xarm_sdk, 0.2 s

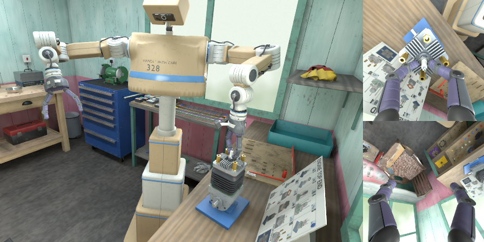R 404 -372 1212, 30 33 -89, -35 91 22, 120, tips 0 -68 146, 0 68 147. L 427 333 1114, 0 0 -100, -95 -33 0, 21, tips 0 19 146, 0 -18 146. Base. Camera 1174 189 1519, -93 -8 -36, -11 99 6
right.set_servo_cartesian([404.5, -372.1, 1211.6, 166.2, 23.2, -164.2])
right.set_gripper_position(806)
right.move_thumb(0.0, -68.4, 145.9)
right.move_index(0.0, 67.7, 146.9)
left.set_servo_cartesian([427.5, 333.2, 1114.0, -179.8, 0.0, -71.0])
left.set_gripper_position(140)
left.move_thumb(0.0, 19.0, 146.1)
left.move_index(0.0, -18.3, 146.4)
base.move(0.0, 0.0, 0.0)

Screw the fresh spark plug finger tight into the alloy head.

right.set_servo_cartesian([404.5, -372.4, 1211.6, 166.2, 23.3, -164.2])
right.move_index(0.0, 67.4, 147.0)
left.set_servo_cartesian([427.2, 331.6, 1112.9, -179.8, 0.1, -71.3])
left.set_gripper_position(142)
left.move_thumb(0.0, 18.8, 146.0)
left.move_index(0.0, -18.4, 146.3)
base.move(0.1, 0.0, 0.0)
